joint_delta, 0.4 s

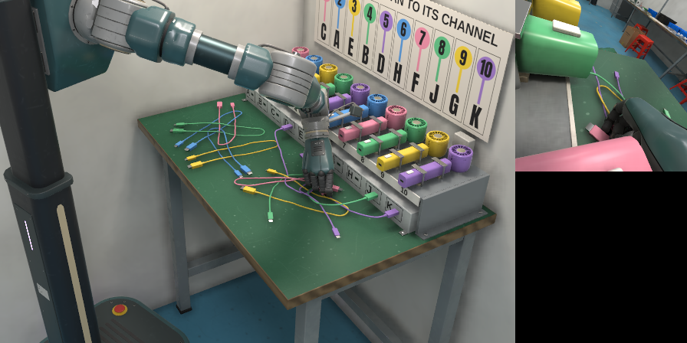R joints 62 57 -98 79 -115 91 1, 428 -442 -5, 13 -16 -98, -82 -57 -1, 10, tips 18 29 106, 18 65 107, 6 43 75, -10 41 66, -22 40 59. Torso joints 766. Base. Camera -659 -1131 892, 64 54 -55, 65 -76 0

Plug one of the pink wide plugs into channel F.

R496499499499501494502501t499501501i499501503m500500499r500500500l500500500 B500500500
